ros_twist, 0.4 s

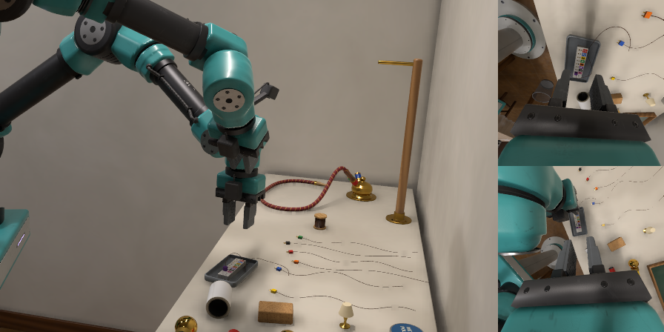R 647 -228 288, 24 52 -82, 82 -56 -11, 21. L 662 -95 117, -1 -2 -100, 84 -54 0, 35. Camera 492 -1275 575, 15 95 -27, 99 -14 5

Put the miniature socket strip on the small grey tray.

finished: true
